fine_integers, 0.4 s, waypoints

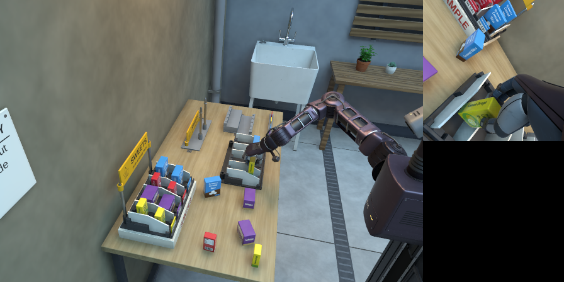R 522 -285 117, 0 -26 -97, 100 4 -1, 19, tips 13 22 104, 21 53 105, 5 53 105, -8 35 48, -18 34 44. Base. Camera 497 768 965, 16 -80 -58, -97 -22 4
52180,-28507,11692,20419,21289,-2841,1863,1280,2205,10422,2052,5338,10509,549,5317,10549,-825,3454,4780,-1819,3417,4359,0,0,0

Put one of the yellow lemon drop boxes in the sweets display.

51985,-28551,6692,20411,21282,-2812,395,1439,3955,9872,1895,4488,10231,513,4427,10208,-836,3422,4834,-1792,3420,4360,-10,-2,-1
